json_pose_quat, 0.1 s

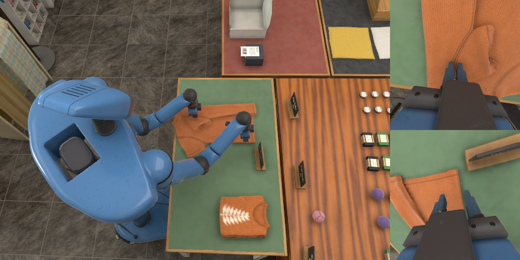R 617 -208 77, 13 -6 -99, -66 -75 -4, 45. L 504 101 26, 6 -3 -100, -66 -75 -2, 10. Base. Camera -10 -641 1699, 24 36 -90, 77 -64 -5
{"right": {"position": [0.617, -0.208, 0.077], "rotation": [0.006, 0.932, -0.356, 0.071], "gripper": 0.045}, "left": {"position": [0.504, 0.101, 0.026], "rotation": [0.005, 0.934, -0.356, 0.035], "gripper": 0.010}, "base": [0.000, 0.000, 0.000]}

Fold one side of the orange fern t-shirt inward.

{"left": {"position": [0.507, 0.103, 0.018], "rotation": [0.000, 0.935, -0.355, 0.029]}}
